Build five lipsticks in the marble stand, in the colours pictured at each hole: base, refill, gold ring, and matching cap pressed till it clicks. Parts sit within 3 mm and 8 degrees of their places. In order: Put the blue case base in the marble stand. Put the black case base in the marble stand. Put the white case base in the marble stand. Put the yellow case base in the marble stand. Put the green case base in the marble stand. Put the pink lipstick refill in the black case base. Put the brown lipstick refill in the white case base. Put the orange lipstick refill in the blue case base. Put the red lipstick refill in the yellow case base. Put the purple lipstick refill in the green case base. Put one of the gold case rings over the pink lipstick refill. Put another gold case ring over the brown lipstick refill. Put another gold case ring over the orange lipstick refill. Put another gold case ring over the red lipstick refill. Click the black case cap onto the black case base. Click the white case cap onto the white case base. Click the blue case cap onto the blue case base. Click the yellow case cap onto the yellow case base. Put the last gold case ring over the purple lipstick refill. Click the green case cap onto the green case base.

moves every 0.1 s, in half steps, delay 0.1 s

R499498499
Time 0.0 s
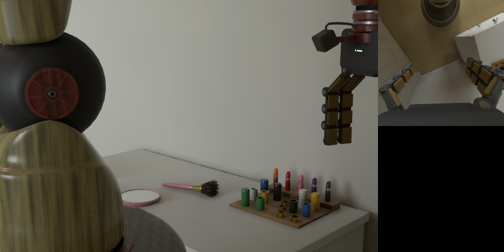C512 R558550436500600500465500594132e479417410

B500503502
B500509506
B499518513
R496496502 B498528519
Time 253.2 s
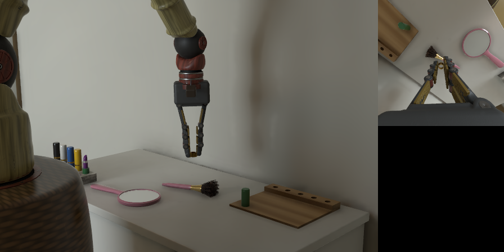C512 R498587593502600499400502498015e449445532

R370498544500460503500
R371496546500464503500
R371496546500466503500
R371498546500466503500
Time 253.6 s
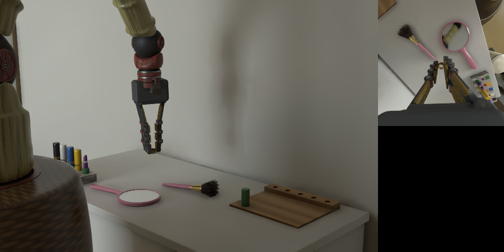C512 R467587604502600499406502467015e435443536

R371498546500468503500
R374498546501472501500
R378498544501478501500
R393502537500484503500
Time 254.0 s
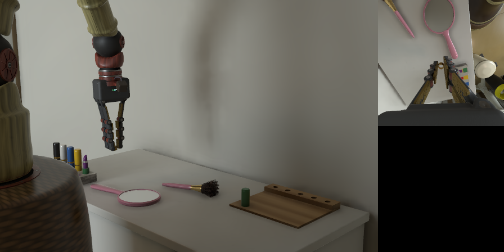C512 R440587614502600499416502446015e422443541

R419508528502490504500
R451514517
R479516508
R494510503
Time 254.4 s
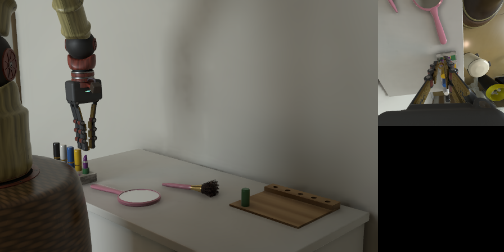C512 R422589621501600499420501439015e414446546

hold
R500498497
hold
hold
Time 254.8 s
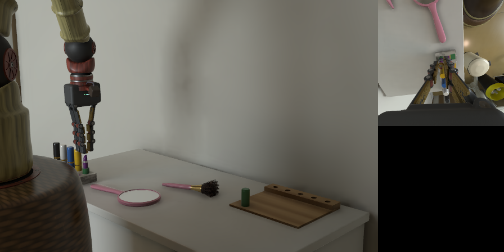C512 R421591621501600500420500440015e414447547

hold
hold
R503496497
hold
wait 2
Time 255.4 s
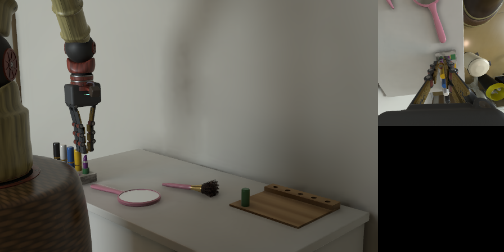C512 R422591621501600500420501440015e414447547

R500498497
R500502497
R500506497
R500508497
R500508497
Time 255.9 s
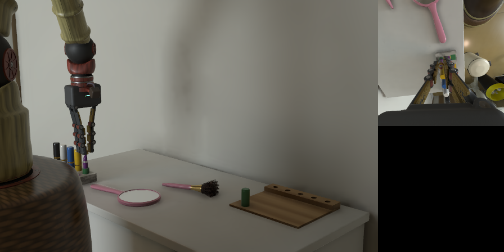C512 R422592621501600500420500440015e414448547

R500506497
R500506497
R498506496
R500506494
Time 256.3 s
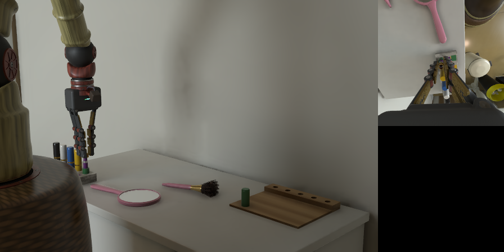C512 R422594621501600500420501440015e414449548

R501506496
R500508497
R500508497
R500508497
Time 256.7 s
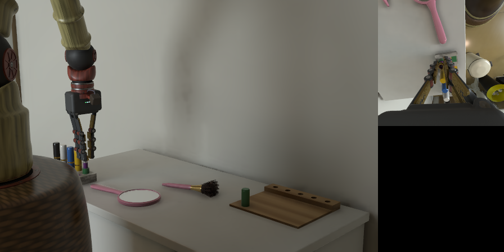C512 R422597621501600500420500440015e414450549

R500506497
R500506497
R500506497
R500508497
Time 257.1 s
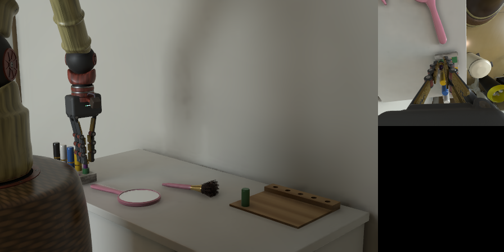C512 R422599621501600500420500440015e414452550

R500506497
R500506497
R500506497
R500504497
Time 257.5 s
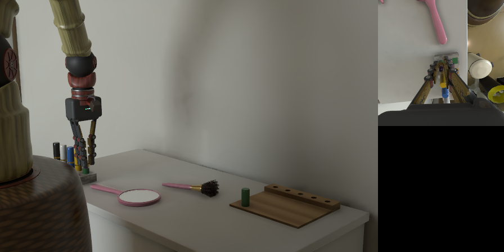C512 R422601621501600500420500440015e414453551

hold
R500498497
hold
hold
R500498497499500499513
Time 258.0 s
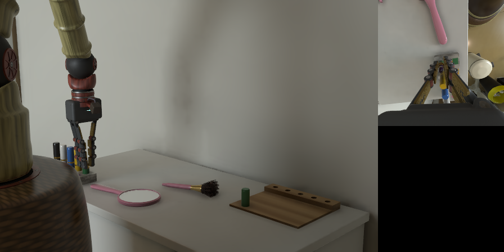C512 R422602621501600500420501440015e414454551

hold
hold
R500498497
hold
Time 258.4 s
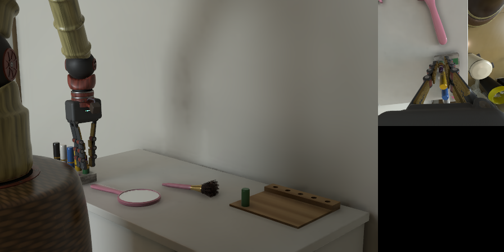C512 R422602621501600499420501440019e414454552

hold
R500488497
R500476497
R500454497
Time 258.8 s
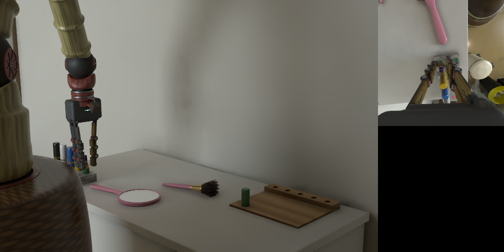C512 R422602621501600499420501440029e414454552

R501432496
R513422493
R533430479
R563448466500498500500
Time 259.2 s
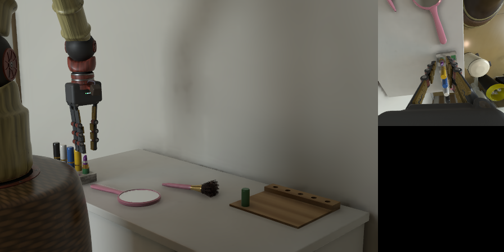C512 R424588620501600500420501440029e414446546

R591466451
R610482442500498500500
R617490438500498500500
R619496436499496499500
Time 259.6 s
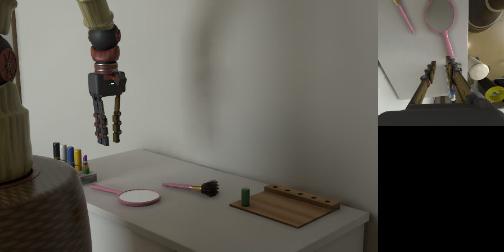C512 R443582610501600500421501438029e422440537

R619496436499496499500
R618500433499496499500
R620498435500496497500
R620500435500496497500
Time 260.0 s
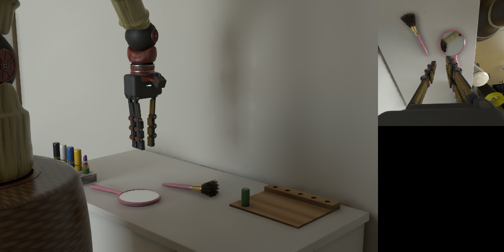C512 R469582597500600500423500436029e434438531

R620500437500496497500
R620504437499496499500
R620506437499496499500
R620514435499496499500
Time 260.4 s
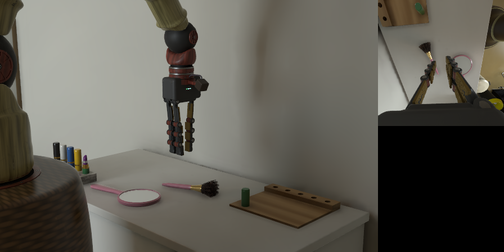C512 R491583586500600500425500434029e446439525

R619518436500496497500
R614526438
R606534443500498497500
R585544454
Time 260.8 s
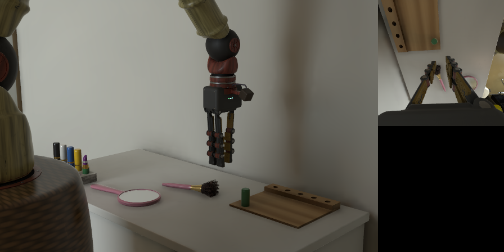C512 R519588571500600500427500432029e460444521

R557548469
R531542482
R511528491
R503514497
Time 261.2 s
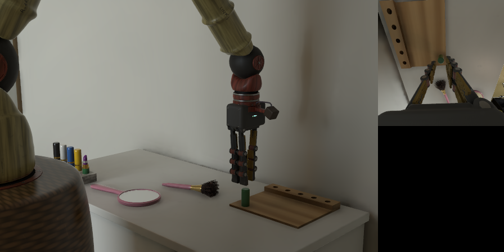C512 R530597566500600500427500432029e470452520

hold
hold
hold
hold
R499506499
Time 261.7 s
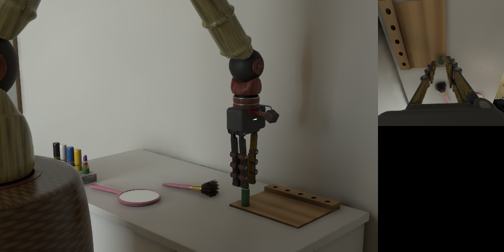C512 R530599566501600500427501432029e471454521

R500514497
R498526496
R500530497
R497526497
